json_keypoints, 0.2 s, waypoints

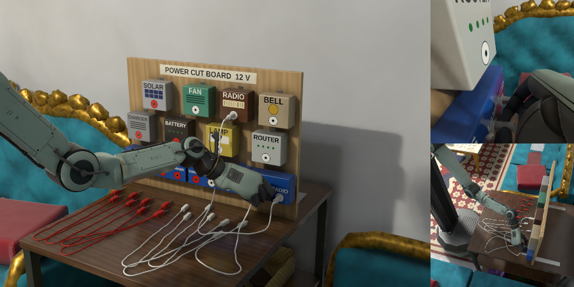R 789 -321 76, 64 -8 -76, -9 -100 2, 0, tips 19 45 127, 25 69 132, 8 55 76, -14 52 68. Base. Camera -470 -949 694, 81 50 -31, 52 -85 -1
{"arm": {"points": [712.6, -311.9, 168.1, 790.4, -311.2, 76.1, 788.6, -331.1, 76.6], "thumb": [19.1, 44.7, 127.3], "index": [24.5, 69.2, 131.6], "middle": [7.8, 54.6, 75.9], "ring": [-13.5, 51.6, 67.5]}, "base": [0.0, 0.0, 0.000]}

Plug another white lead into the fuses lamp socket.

{"arm": {"points": [724.3, -310.5, 169.1, 802.6, -309.3, 77.6, 800.9, -329.2, 78.1], "thumb": [26.2, 66.8, 114.8], "index": [29.3, 44.8, 114.7], "middle": [7.8, 54.6, 76.0], "ring": [-13.5, 51.5, 67.6]}, "base": [-0.1, 0.0, 0.000]}
